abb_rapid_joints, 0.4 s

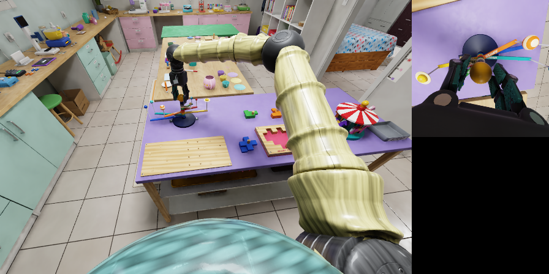R joints 107 21 61 69 -66 -76 -104, 930 -106 169, 0 0 -100, 58 81 0, 50. Torso joints 598. Base. Camera 127 -23 678, 66 -19 -73, -28 -96 0
MoveAbsJ [107.1,21.4,60.6,68.5,-66.0,-75.5,-104.4], vmax, fine, tool0;
g_MoveTo 50.3;
Set_torso [597.6];
Set_base [0.0,0.0,0.0];

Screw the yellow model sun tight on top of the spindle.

MoveAbsJ [105.5,22.4,64.1,69.0,-69.2,-77.1,-135.9], vmax, fine, tool0;
